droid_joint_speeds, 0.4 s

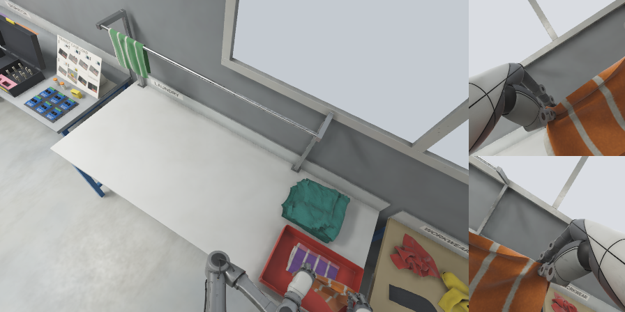R joints 45 38 -51 144 -12 -97 70, 570 -103 341, 67 12 -73, 73 1 68, 0, tips 17 43 134, 27 55 136, 4 53 135, -11 49 131. L joints 52 41 -63 142 -14 -101 81, 567 83 326, 68 -10 -73, -73 -1 -68, 0, tips 17 -43 133, 26 -55 136, 2 -53 134, -12 -49 131. Torso joints 732. Base. Camera 203 376 1461, 50 20 -84, 52 -85 11

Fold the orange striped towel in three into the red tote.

[-0.03, 0.01, 0.05, -0.09, 0.14, 0.08, 0.01, 1.00, 0.000, 0.000, 0.000, 0.000, 0.000, 0.000, 0.000, 0.000, 0.000, 0.000, 0.000, 0.000, -0.05, 0.01, 0.04, -0.09, 0.10, 0.09, 0.03, 1.00, 0.000, 0.000, 0.000, 0.000, 0.000, 0.000, 0.000, 0.000, 0.000, 0.000, 0.000, 0.000, 0.001, 0.000, 0.000, 0.000]
